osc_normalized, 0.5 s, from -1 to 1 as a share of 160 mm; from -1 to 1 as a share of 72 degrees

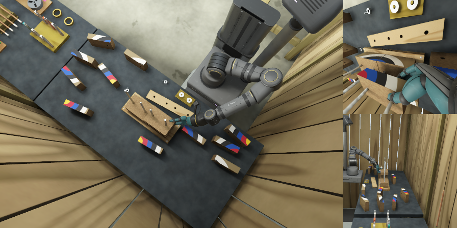R 424 -29 146, 68 -73 8, 4 -8 -100, 28, tips 14 15 105, 18 55 105, 4 55 104. Base. Camera 574 77 1296, -16 -11 -98, -59 81 0

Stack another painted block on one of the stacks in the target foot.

[-0.106, 0.003, -0.044, 0.006, 0.005, 0.000, 0.23, 0.001, -0.165, 0.038, 0.005, 0.110, 0.031, 0.000, 0.059, 0.015, 0.000, 0.000, 0.000]
